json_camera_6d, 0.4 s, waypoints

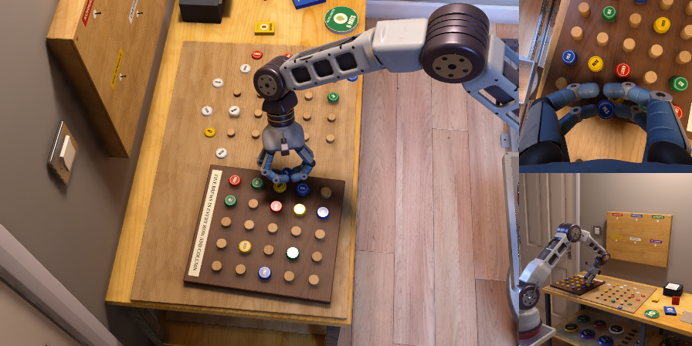R 65 15 1469, 11 85 51, -99 13 1, 4, tips 18 -14 126, 18 5 125, -18 20 131, -18 -20 131. Base. Camera 1370, -6 -48 -88
{"arm": {"position": [0.065, 0.015, 1.469], "rotation": [0.053, 0.511, -0.858, -0.992, 0.126, 0.014], "gripper": 0.004, "thumb": [0.018, -0.014, 0.126], "index": [0.018, 0.005, 0.125], "middle": [-0.018, 0.020, 0.131], "ring": [-0.018, -0.020, 0.131]}, "base": [0.000, 0.000, 0.000]}

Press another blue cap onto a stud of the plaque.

{"arm": {"position": [0.004, 0.086, 1.435], "rotation": [0.052, 0.510, -0.859, -0.993, 0.121, 0.012], "gripper": 0.003, "thumb": [0.018, -0.015, 0.127], "index": [0.018, 0.005, 0.125], "middle": [-0.018, 0.003, 0.122], "ring": [-0.018, -0.003, 0.122]}, "base": [0.000, 0.000, -0.001]}
